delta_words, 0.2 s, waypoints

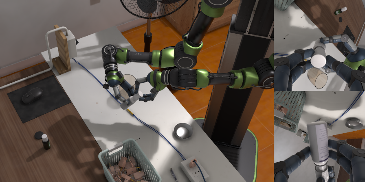R 10 1369 1094, 58 50 -64, 51 39 77, 26, tips 0 -22 144, 12 21 146, -12 21 147. L 54 1322 1093, -61 80 -1, -74 -56 39, 16, tips 0 18 144, 12 -17 146, -12 -14 146. Camera 1593, 2 77 64, 100 -3 0

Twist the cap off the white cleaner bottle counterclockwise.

R right 0 close 15t500526489i500477491m500477492 L right 7 up 9 tipaway 0 close 15t500483493i500518492m500512495
